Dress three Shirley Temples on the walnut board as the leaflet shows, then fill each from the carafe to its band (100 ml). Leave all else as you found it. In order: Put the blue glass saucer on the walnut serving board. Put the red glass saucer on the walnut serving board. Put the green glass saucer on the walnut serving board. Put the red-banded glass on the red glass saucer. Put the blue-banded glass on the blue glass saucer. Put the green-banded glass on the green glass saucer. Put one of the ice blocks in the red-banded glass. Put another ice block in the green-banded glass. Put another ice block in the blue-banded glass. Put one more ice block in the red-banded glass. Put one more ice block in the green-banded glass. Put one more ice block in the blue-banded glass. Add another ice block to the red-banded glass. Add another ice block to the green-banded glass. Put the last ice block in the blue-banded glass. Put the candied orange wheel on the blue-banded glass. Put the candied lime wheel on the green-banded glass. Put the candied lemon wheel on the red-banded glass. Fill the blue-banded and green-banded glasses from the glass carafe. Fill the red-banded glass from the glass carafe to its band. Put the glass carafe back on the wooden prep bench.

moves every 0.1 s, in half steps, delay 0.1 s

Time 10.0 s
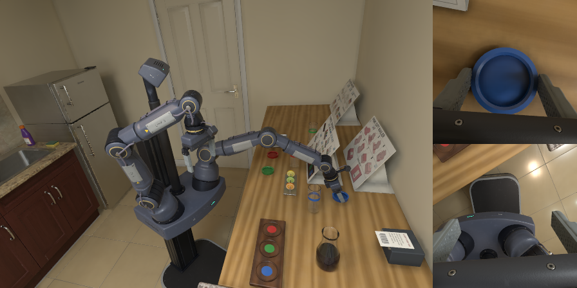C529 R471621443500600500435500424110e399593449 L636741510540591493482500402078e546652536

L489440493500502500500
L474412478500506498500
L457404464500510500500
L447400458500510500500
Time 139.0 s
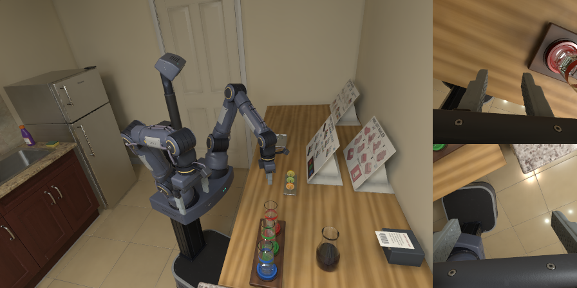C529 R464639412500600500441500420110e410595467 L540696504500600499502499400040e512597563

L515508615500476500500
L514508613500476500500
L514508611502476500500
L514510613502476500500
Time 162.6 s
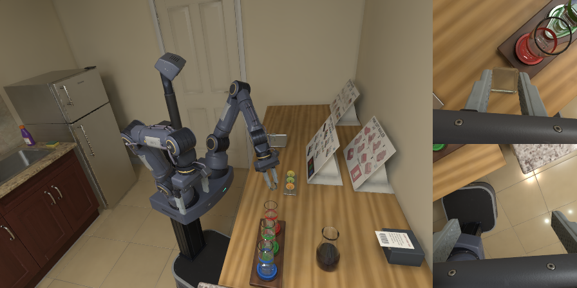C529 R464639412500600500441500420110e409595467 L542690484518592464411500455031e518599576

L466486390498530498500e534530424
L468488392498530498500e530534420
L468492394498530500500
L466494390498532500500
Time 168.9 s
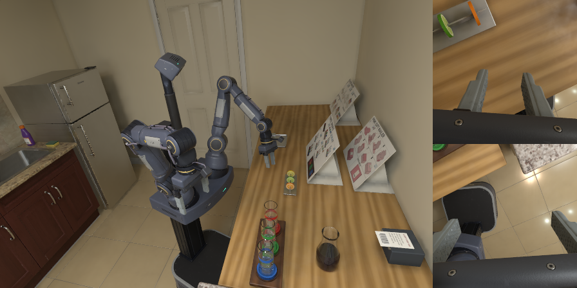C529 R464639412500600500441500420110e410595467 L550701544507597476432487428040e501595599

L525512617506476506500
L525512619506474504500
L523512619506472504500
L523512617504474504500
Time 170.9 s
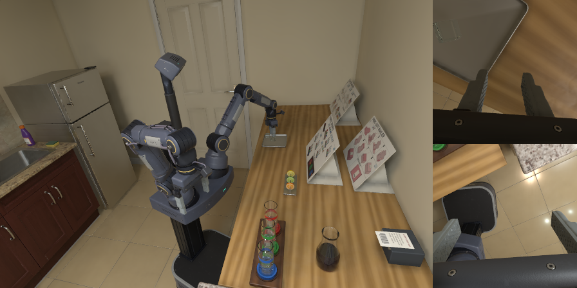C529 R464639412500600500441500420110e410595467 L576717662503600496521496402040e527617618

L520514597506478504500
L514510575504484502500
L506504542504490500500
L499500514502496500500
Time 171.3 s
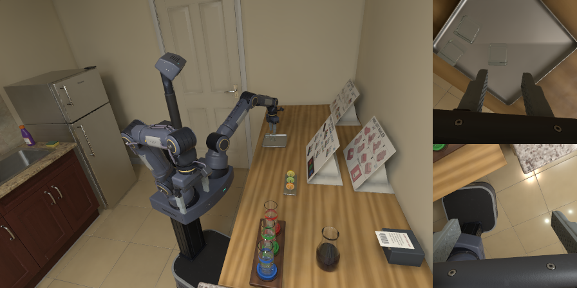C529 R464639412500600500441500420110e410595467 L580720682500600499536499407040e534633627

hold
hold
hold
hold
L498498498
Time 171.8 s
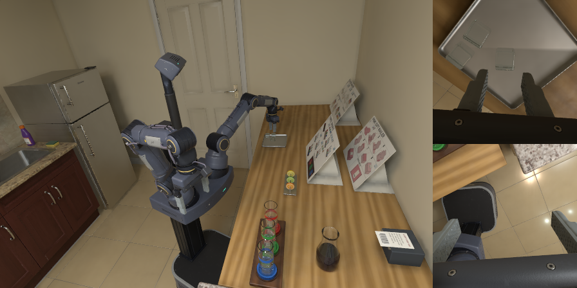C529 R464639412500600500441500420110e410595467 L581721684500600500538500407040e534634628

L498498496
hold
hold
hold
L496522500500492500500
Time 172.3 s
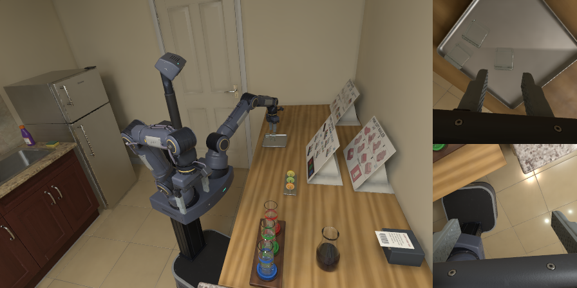C529 R464639412500600500441500420110e410595467 L581721684500600500537500407040e534634627

L496546500500484500500
L494566500500482500500
L496564500500486498500
L496556500500492498500
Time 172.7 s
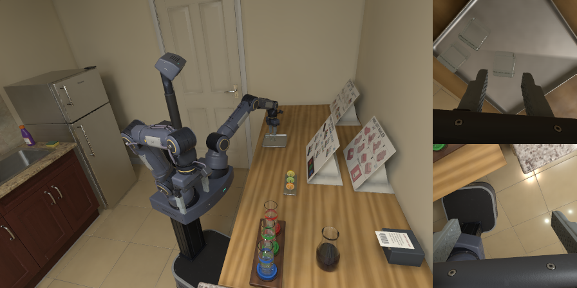C529 R464639412500600500441500420110e410595467 L580729684499600500545500411040e536638628

L498538500
L498518500
L498504498
hold
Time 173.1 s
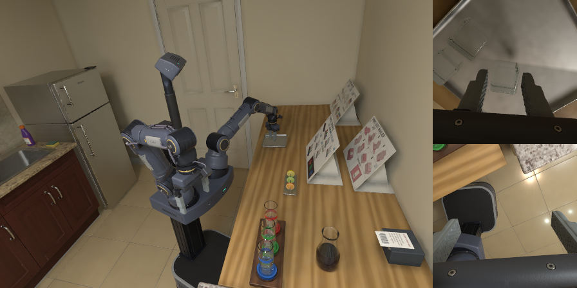C529 R464639412500600500441500420110e410595467 L580738684500600500548500412040e537642630

L498496498500500500486
hold
L498498500
hold
hold
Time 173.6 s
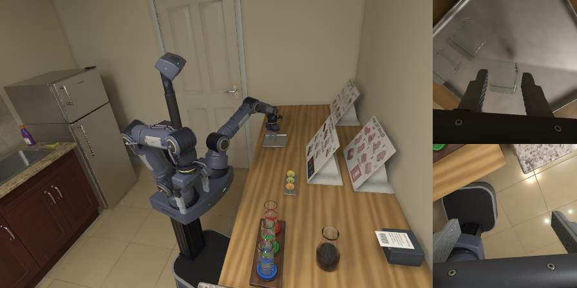C529 R464639412500600500441500420110e410595467 L580738684500600500548500412040e537642630

hold
hold
hold
L498468500
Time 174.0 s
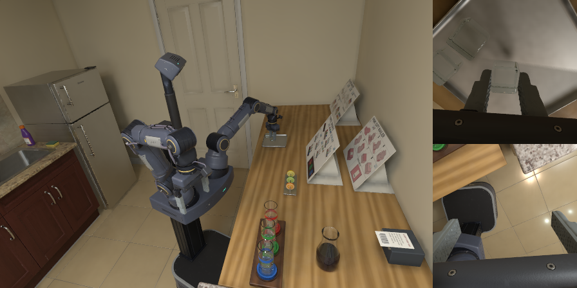C529 R464639412500600500441500420110e410595467 L580738684500600500548500412031e537642630

L496442494
L490432471500508500500
L484444439500518500500
L481456413500528500500
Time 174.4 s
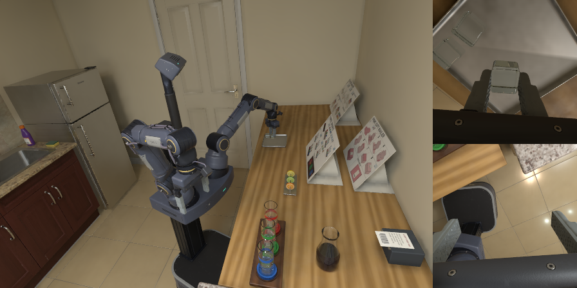C529 R464639412500600500441500420110e410595467 L579728680500600500545500411031e535636627

L478466397500532500500
L476470389500534502500
L474472387500534502500
L474472389498534500500
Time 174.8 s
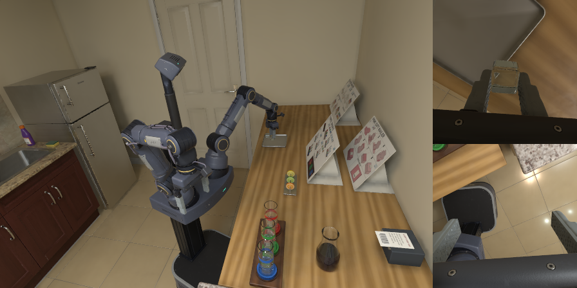C529 R464639412500600500441500420110e410595467 L575721659500600501524501403031e529619617

L476472391498534500500
L476472389498534500500
L476474387500534500500
L476474387500534500500
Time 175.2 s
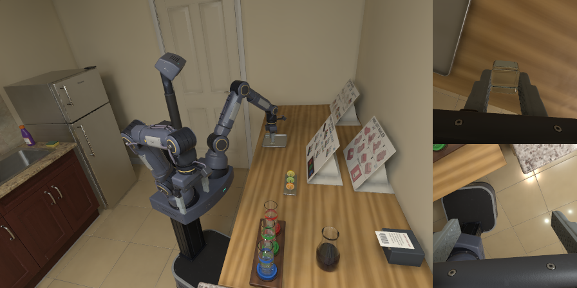C529 R464639412500600500441500420110e410595467 L570716636500600500500500400031e520607608

L476474389498534502500
L476476391498534502500
L476476389500534500500
L476476387500534500500
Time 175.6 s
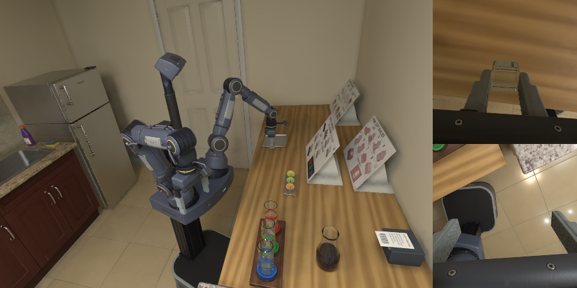C529 R464639412500600500441500420110e410595467 L566711613500600500475500403031e511600602

L476478391498534500500
L476478389498534500500
L476478387498534500500
L476480389500532500500
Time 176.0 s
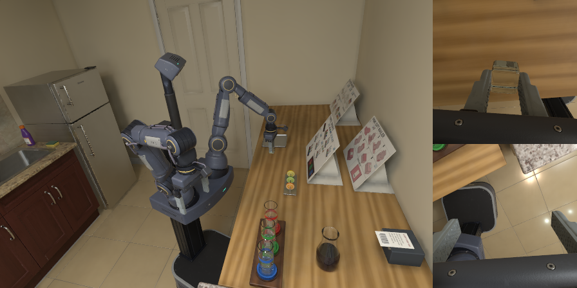C529 R464639412500600500441500420110e410595467 L561707590500600500453500412031e503596600

L476482389500530500500
L476482391498532500500
L478482393498536502500
L476482393498536502500
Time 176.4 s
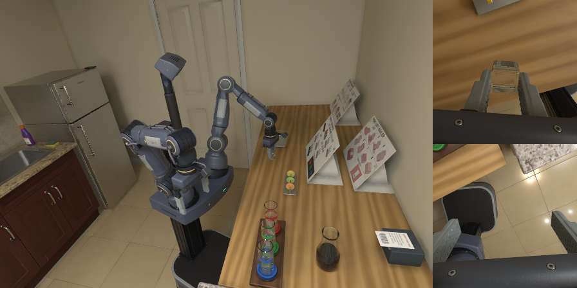C529 R464639412500600500441500420110e410595467 L556703567500600500433501426031e502595599

L476482391498534500500
L476480389498534500500
L476480387500536500500
L476482389500534500500
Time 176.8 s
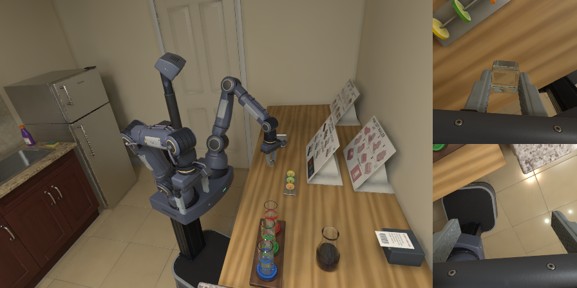C529 R464639412500600500441500420110e410595467 L551699545500600500417500444031e508596595

L476482387498534500500e550516459
L476482389498534500500e551518453
L478480389498534500500
L478480387500534500500
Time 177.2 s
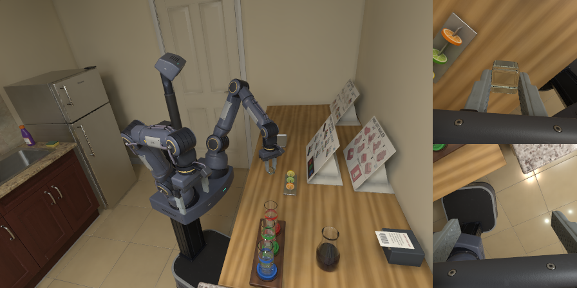C529 R464639412500600500441500420110e410595467 L546696522500600500406500466031e518599587

L476482387500534500500
L476482391498534500500
L476482391498534498500
L476482391498536498500
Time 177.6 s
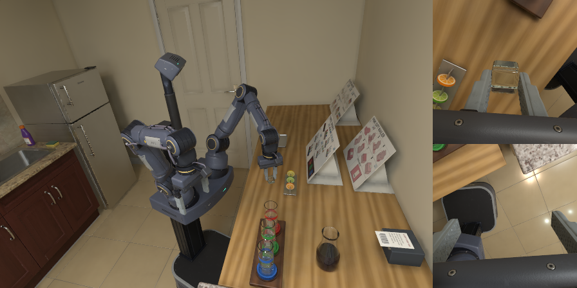C529 R464639412500600500441500420110e409595467 L542692499499600500400499490031e526604572

L476486393500536500500
L478494397500534500500
L478504399498530500500
L481514413498526500500
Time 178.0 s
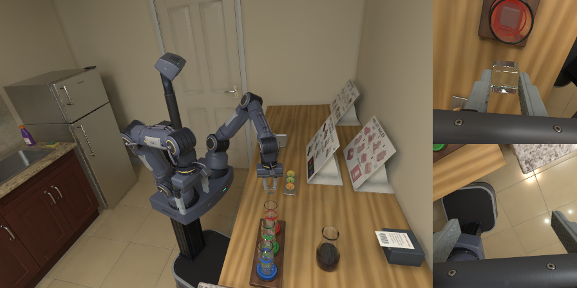C529 R464639412500600500441500420110e409595467 L537690476500600501401500515031e530610554

L484520435498520500500
L492514464498512498500
L497504490
hold
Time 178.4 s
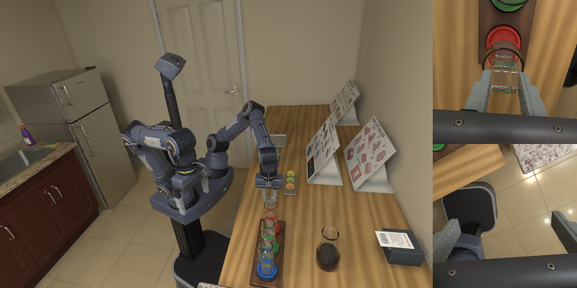C529 R464639412500600500441500420110e409595467 L534693464500600500404500527031e530617541

L500498504500500500500
hold
hold
hold
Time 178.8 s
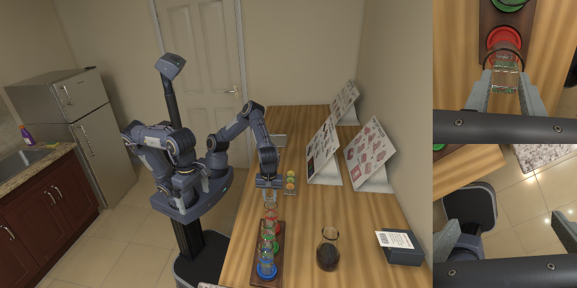C529 R463639412500600500441500420110e409595467 L534693464500600500404500527031e530617541

hold
L500498506
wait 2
L500500504
hold
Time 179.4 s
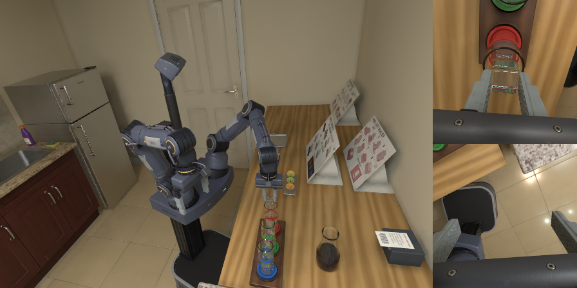C529 R464639412500600500441500420110e409595467 L534693465500600500404500527031e530617541

hold
L500510502
L502524502
L502534502
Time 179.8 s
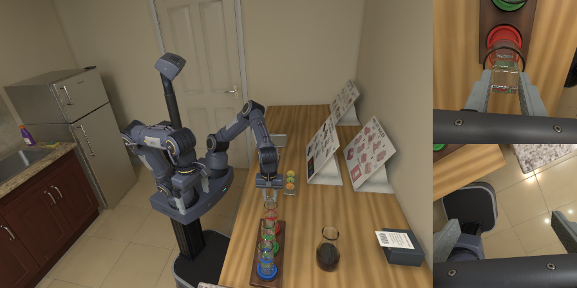C529 R463639412500600500441500420110e409595467 L535694465500600500404500527031e530617541

L500530502500500500513e512516495
L498518502
hold
L500498502
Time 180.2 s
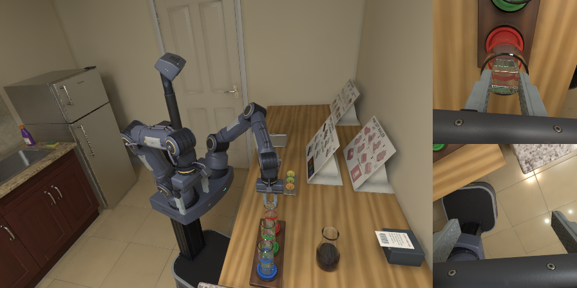C529 R464639412500600500441500420110e409595467 L535700465500600500404500527031e532619540

hold
hold
hold
hold
hold
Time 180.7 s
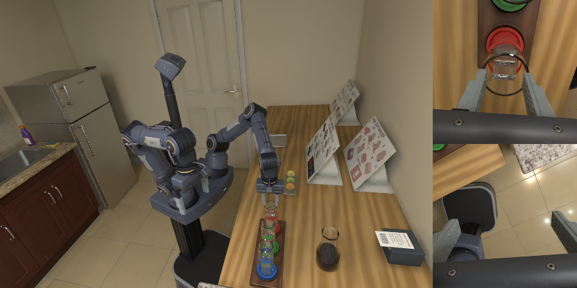C529 R464639412500600500441500420110e409595467 L535700465500600500404500527044e532620540

hold
hold
hold
L501486524500496500496
L507474550500492500500
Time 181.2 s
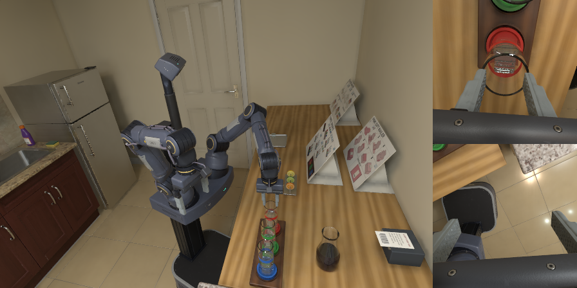C529 R464639412500600500441500420110e409595467 L535700465500600500404500527044e532620540

L513478583498486500500
L516492605500480500500
L517502617500478500500
L517502617500478502500
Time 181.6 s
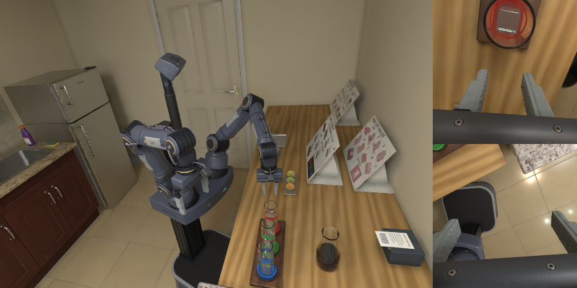C529 R463639412500600500441500420110e409595467 L538697482500600500401500516040e532612553

L517502619500478502500
L517502617500478500500
L517502615502480500500
L517502615502480500500
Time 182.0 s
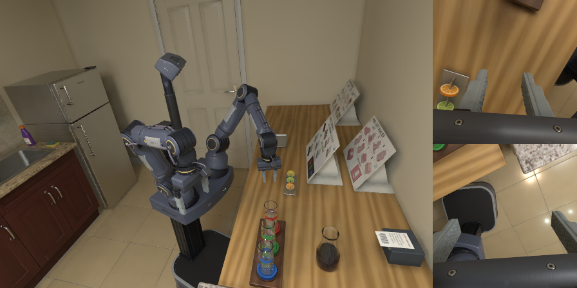C529 R464639412500600500441500420110e409595467 L542698506500600499400500500040e527604573

L517504617500478500500
L517502617500478500500
L517502617500478502500
L517504615502478500500
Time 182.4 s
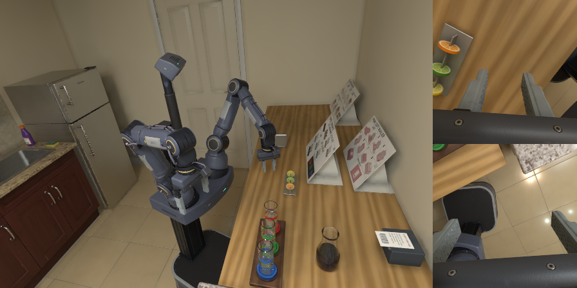C529 R464639412500600500441500420110e410595467 L545698530500600499401500485040e517599588

L517504617502478500500
L517504615500480500500
L519506619500478500500
L517508617502478500500
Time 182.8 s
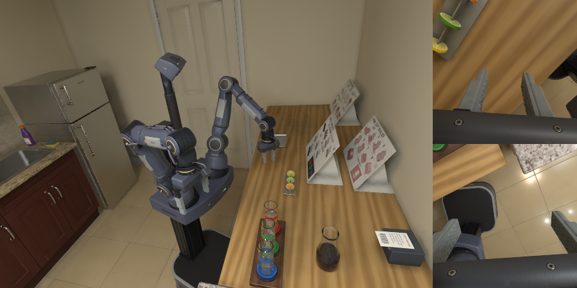C529 R464639412500600500441500420110e410595467 L549700553500600499405500470040e505596598

L517508615502480500500
L517508617500478500500
L517510617500478500500
L517510617502478500500
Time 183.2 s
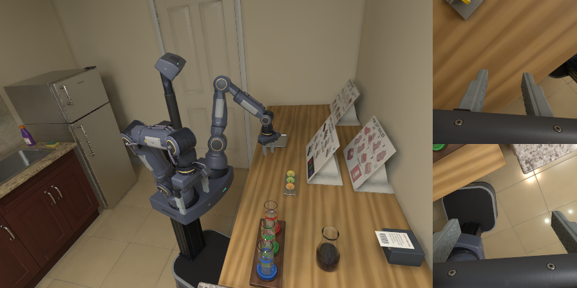C529 R464639412500600500441500420110e410595467 L553702577500600499410499456040e497595600

L517510615502480500500
L517512615502480500500
L515514617502478500500
L515514617502478500500
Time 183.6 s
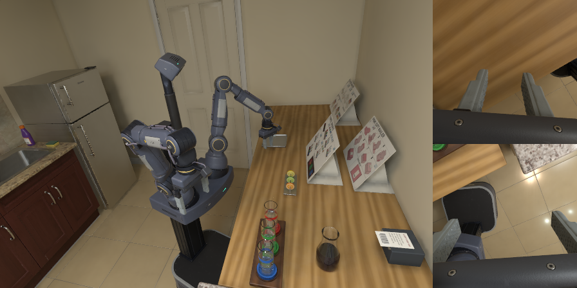C529 R464639412500600500441500420110e410595467 L557704601499600500418499443040e497595600

L516514613500478498500
L516514613500478498500
L517514615502478500500
L517516615502480500500
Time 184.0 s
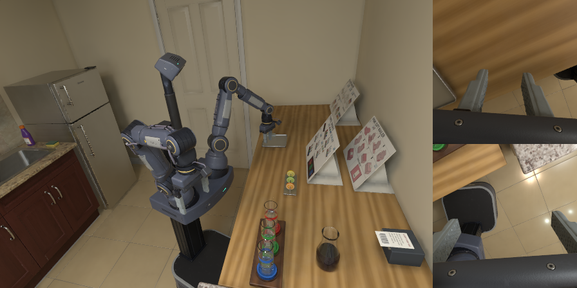C529 R464639412500600500441500420110e410595467 L561707625500600499428499430040e505597602

L516516613502480500500e548532533
L514516613502478500500
L515516615500478500500
L514518611500480498500
